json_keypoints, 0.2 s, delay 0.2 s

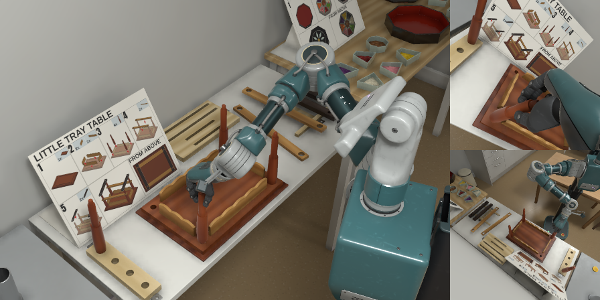R 492 -162 197, -1 0 -100, 94 -34 -1, 13, tips 16 32 125, 21 59 125, 5 60 125, -10 40 66, -22 39 60. Base. Camera 66 808 1308, 26 -70 -66, -94 -35 1
{"arm": {"points": [492.9, -162.6, 316.8, 476.8, -156.5, 197.0, 507.4, -167.7, 196.7], "thumb": [15.6, 31.9, 124.8], "index": [21.5, 59.2, 125.2], "middle": [5.1, 59.7, 125.5], "ring": [-9.8, 40.1, 65.8], "little": [-21.6, 39.1, 59.5]}, "base": [0.0, 0.0, 0.000]}

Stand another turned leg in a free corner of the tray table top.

{"arm": {"points": [492.1, -162.1, 310.9, 482.0, -158.1, 191.0, 500.8, -165.0, 190.9], "thumb": [15.4, 42.5, 121.9], "index": [20.9, 54.3, 123.7], "middle": [5.2, 54.9, 123.5], "ring": [-9.8, 40.2, 66.2], "little": [-21.2, 39.1, 59.9]}}
